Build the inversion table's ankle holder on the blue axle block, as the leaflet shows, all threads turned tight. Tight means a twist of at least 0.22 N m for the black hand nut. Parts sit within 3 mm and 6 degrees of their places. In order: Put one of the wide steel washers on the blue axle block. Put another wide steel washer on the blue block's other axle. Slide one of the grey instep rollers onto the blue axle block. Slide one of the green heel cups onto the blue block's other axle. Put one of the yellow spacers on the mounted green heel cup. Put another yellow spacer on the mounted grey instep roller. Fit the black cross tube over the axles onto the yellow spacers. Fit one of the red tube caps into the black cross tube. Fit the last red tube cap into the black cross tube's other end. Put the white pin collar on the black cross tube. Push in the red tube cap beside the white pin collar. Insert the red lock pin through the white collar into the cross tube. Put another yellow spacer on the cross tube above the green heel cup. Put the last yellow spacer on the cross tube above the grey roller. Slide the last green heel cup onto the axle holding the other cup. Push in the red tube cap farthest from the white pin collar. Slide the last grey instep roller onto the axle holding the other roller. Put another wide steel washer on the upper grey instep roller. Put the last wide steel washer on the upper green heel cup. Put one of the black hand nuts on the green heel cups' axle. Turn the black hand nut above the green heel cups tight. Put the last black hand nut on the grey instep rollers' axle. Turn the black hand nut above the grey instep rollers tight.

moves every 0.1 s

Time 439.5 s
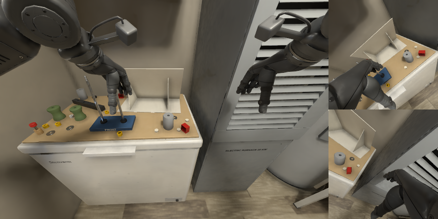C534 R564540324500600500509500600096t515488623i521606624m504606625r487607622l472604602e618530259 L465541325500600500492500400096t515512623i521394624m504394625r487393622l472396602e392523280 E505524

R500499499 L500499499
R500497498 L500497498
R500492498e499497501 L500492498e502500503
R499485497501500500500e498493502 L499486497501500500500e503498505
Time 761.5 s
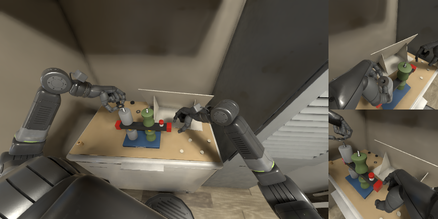C544 R515605331452587486471500596032t516515624i515579625m506543574r490540566l478539559e590605264 L451584340545587480461499408017t517476607i517432608m506455563r490457556l478458551e383594280 E523544

L510499499
L503499499
hold
hold
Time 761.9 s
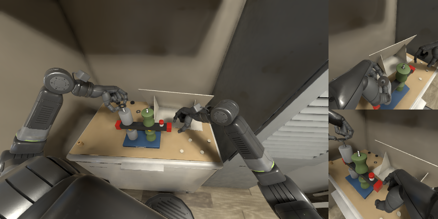C544 R515605331452587486471500596032t516515624i515579625m506543574r490540566l478539559e590605264 L452584340546587480461500408017t517476607i517432608m506455563r490457556l478458551e383593281 E523544

L501500500
L501501501501499499500
L500501502501499498500
L500501502502499498500
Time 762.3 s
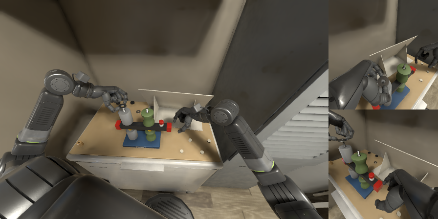C544 R515605331452587486471500596032t516515624i515579625m506543574r490540566l478539559e590605264 L452585341548586482462501408017t517476607i517432608m506455563r490457556l478458551e384595280 E523544

L500502501501499498500
L501503500
L501504499
L501505499
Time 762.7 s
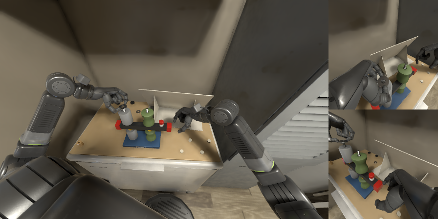C544 R515605331452587486471500596032t516515624i515579625m506543574r490540566l478539559e590605264 L452587341549585482462503407017t517476607i517432608m506455563r490457556l478458551e385597279 E523544

L501505499
L501505499
L501504499
L501504499
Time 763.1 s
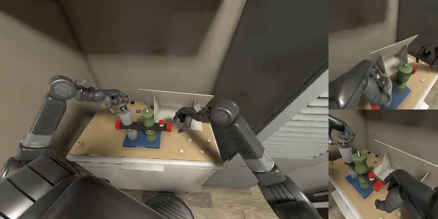C544 R515605331452587486471500596032t516515624i515579625m506543574r490540566l478539559e590605264 L452589341549585482462503407017t517476607i517432608m506455563r490457556l478458551e385598278 E523544

L501505500
L501505500
L501504499
L501503499
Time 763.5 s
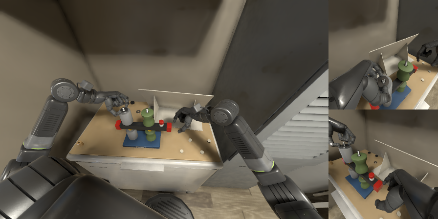C544 R515605331452587486471500596032t516515624i515579625m506543574r490540566l478539559e590605264 L452591341549585482462503407017t517476607i517432608m506455563r490457556l478458551e386600276 E523544

hold
hold
hold
L501499499t500497498i501505498
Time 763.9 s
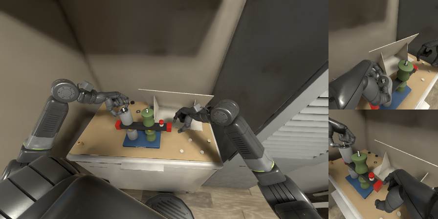C544 R515605331452587486471500596032t516515624i515579625m506543574r490540566l478539559e590605264 L452592341549585482462503407017t517476607i517432608m506455563r490457556l478458551e386600276 E523544

Lt500499500i500501500
Lt500501500i500499500
Lt500502500i500498500
Lt500503500i500497500
Lt499505500i499494500m500501504r500501504l501502502
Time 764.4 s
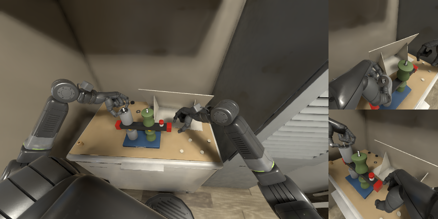C544 R515605331452587486471500596032t516515624i515579625m506543574r490540566l478539559e590605264 L452592341549585482462503407020t517478607i517430608m506455563r490457556l478458551e386600276 E523544

Lm500500506r500501503l500501503
Lm500500506r500502507l501502506
Lm500500506r500500504l500501504
Lm500501505r500499504
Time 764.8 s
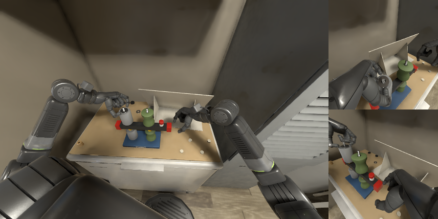C544 R515605331452587486471500596032t516515624i515579625m506543574r490540566l478539559e590605264 L452592341549585482462503407026t516482607i516425608m506456570r490459562l478460556e386600276 E523544

Lr500500502l500500502
hold
L496499501r500501501
L487497506r500501501l501500501
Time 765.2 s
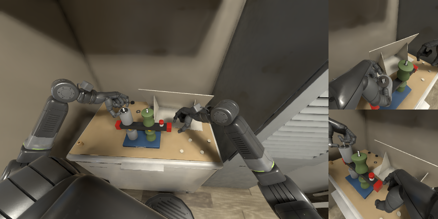C544 R515605331452587486471500596032t516515624i515579625m506543574r490540566l478539559e590605264 L452592342549585482462503407026t516482607i516425608m506457574r490459564l478460558e386600276 E523544

L481502514
L480512524r500501501
L486524533l500501501
L496533537500500501500r500500501
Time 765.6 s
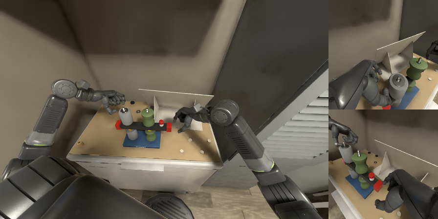C544 R515605331452587486471500596032t516515624i515579625m506543574r490540566l478539559e590605264 L444597351549585482462502407026t516482607i516425608m506457574r490460566l479461559e386600278 E523544

L503538538
L506540539501500501500
L506541539501500501500
L506541539500500501500
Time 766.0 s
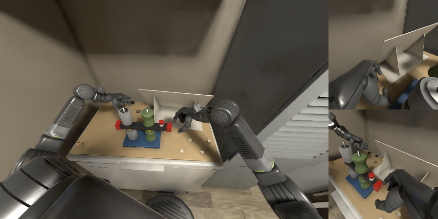C544 R515605331452587486471500596032t516515624i515579625m506543574r490540566l478539559e590605263 L445614367548586481461502408026t516482607i516425608m506457574r490460566l479461560e390600285 E523544

L505541539500500501500
L506541539
L506540538501500501500
L506540538
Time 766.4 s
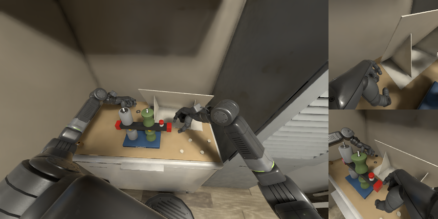C544 R515605331452587486471500596032t516515624i515579625m506543574r490540566l478539559e590605263 L446629382548586480461501408026t516482607i516425608m506457574r490460566l479461560e400603296 E523544

L506539538501500501500
L506538537
L505532531500500501500
L504523523
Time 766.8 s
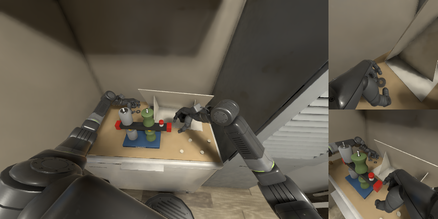C544 R515605331452587486471500596032t516515624i515579625m506543574r490540566l478539559e590605263 L448648399547586479460500408026t516482607i516425608m506457574r490460566l479461560e414603310 E523544

L503513513
L502505505
L501500500501500501500
hold
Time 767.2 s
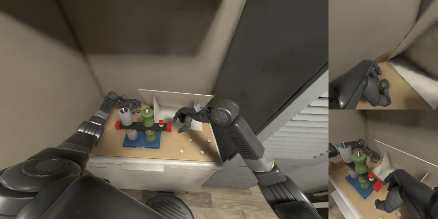C544 R515605330452587486471500596032t516515624i515579625m506543574r490540566l478539559e590605263 L448652403546586480460500408026t516482607i516425608m506457574r490460566l479461560e419601314 E523544

hold
hold
hold
L501498498
hold
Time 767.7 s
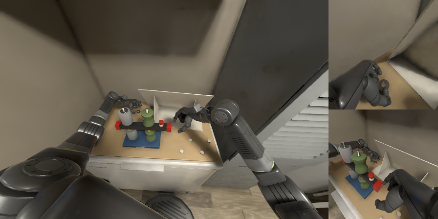C544 R515605331452587486471500596032t516515624i515579625m506543574r490540566l478539559e590605263 L449652403546587480460500408026t516482607i516425608m506457574r490460566l479461560e419601314 E523544

hold
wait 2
L500499498
L499500497
L499501497
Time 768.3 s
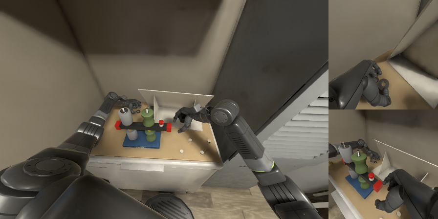C544 R515605331452587486471500596032t516515624i515579625m506543574r490540566l478539559e590605263 L448652402546587480460500408026t516482607i516425608m506457574r490460566l479461560e419601314 E523544

L500501497
L501502498
L501503498
L501503499
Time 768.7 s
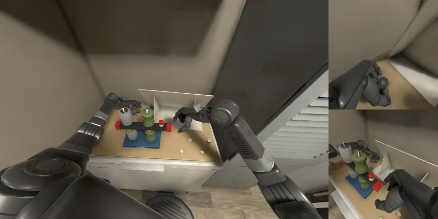C544 R515605331452587486471500596032t516515624i515579625m506543574r490540566l478539559e590605263 L448653402546586480460500408026t516482607i516425608m506457574r490460566l479461560e419602314 E523544

L500502498
L500502499
L500503498
L501502499
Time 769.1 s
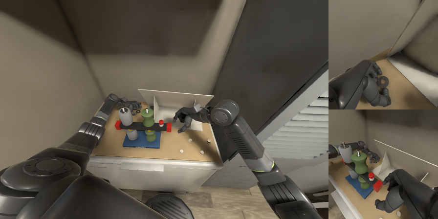C544 R515605331452587486471500596032t516515624i515579625m506543574r490540566l478539559e590605263 L448655402546586480460500408026t516482607i516425608m506457574r490460566l479461560e420602314 E523544

hold
L501498498
Lt500499500
hold
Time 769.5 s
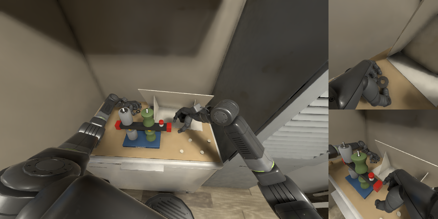C544 R515605331452587486471500596032t516515624i515579625m506543574r490540566l478539559e590605263 L448655402546587480460500408025t516481607i516425608m506457574r490460566l479461560e420602314 E523544

hold
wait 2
Lt500496500i500505500
Li501505500
Li501505500
